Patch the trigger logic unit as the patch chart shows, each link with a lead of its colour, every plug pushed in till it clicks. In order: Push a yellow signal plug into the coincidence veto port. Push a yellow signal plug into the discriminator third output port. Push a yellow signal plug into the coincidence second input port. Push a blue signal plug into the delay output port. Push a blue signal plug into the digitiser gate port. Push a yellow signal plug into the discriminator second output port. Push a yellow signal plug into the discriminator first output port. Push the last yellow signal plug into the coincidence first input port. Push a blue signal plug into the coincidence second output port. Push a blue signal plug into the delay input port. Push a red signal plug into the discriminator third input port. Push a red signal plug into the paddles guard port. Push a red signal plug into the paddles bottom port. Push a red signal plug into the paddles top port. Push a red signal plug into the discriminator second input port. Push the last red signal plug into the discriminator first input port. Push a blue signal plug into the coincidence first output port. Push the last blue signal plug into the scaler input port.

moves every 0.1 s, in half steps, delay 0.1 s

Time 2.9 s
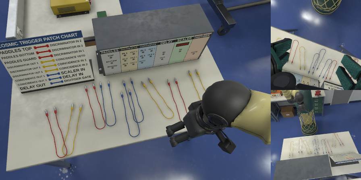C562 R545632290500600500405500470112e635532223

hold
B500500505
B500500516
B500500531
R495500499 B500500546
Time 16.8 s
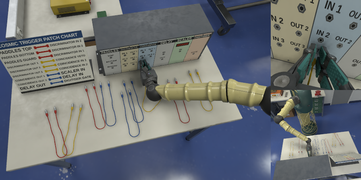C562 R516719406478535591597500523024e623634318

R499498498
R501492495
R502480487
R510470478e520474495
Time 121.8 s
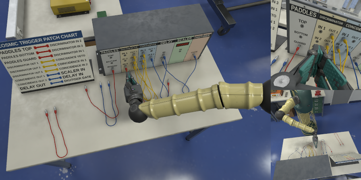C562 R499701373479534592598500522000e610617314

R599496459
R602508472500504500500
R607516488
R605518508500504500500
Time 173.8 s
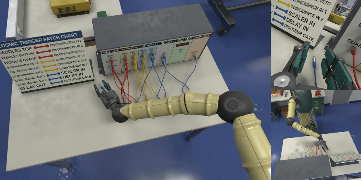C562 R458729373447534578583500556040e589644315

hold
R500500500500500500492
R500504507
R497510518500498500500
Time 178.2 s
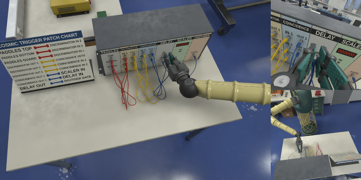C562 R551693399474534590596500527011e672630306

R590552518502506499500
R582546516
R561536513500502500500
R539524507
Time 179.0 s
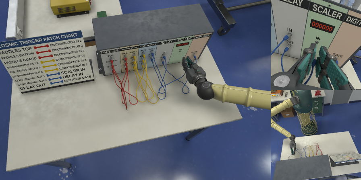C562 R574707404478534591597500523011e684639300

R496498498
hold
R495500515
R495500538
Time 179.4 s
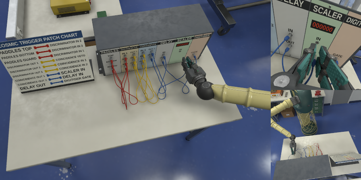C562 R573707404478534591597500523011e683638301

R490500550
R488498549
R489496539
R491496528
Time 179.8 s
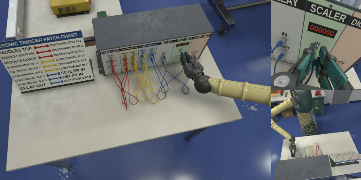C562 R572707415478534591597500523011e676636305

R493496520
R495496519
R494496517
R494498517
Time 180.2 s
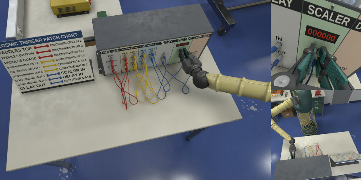C562 R571707419478535591597500523011e673635306

R495498515
hold
R499498505
R501498497
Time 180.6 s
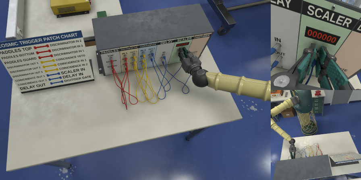C562 R570707420478536591597500523011e673635306

R501498495
hold
hold
R502498496500500500515
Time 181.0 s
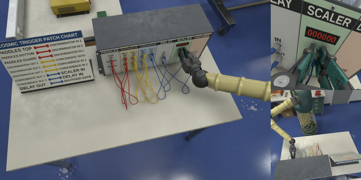C562 R570707420478534591597500523011e673635306

hold
hold
hold
R498496497
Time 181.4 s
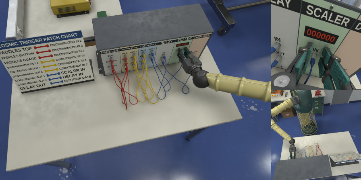C562 R571707420478534591597500523026e674636306

R497484490
R500472481
R503460461
R504454444
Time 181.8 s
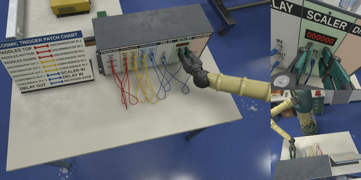C562 R571703417478534591597500523026e678635303

R500454426
R496456411
R495454405
R495454405
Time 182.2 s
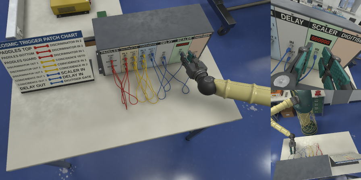C562 R571693400478534591597500524026e689637297

R497456404
R497458404500500500534
R495458403
R495460410
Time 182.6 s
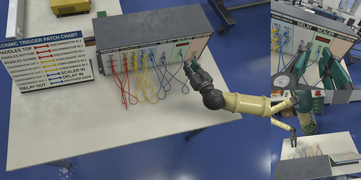C562 R571684379478534591597500524042e697641292

R496466428
R496478451
R497490476
hold
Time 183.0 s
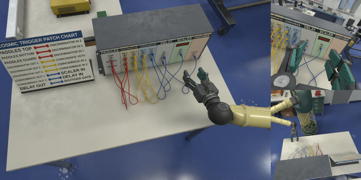C562 R570678366478534591597500524060e700643290

hold
hold
hold
hold
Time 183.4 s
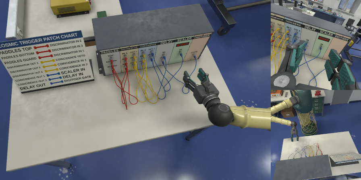C562 R570677365478534591597500524060e700643290

hold
hold
hold
hold
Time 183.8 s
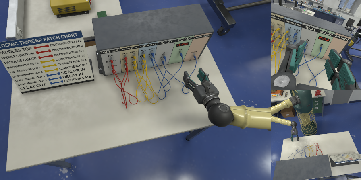C562 R570677365478534591597500524060e700643290

hold
hold
hold
hold
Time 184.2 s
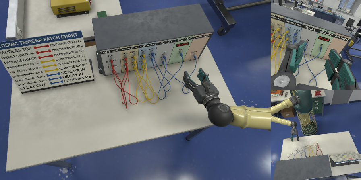C562 R570677365478534591597500524060e700643290

done
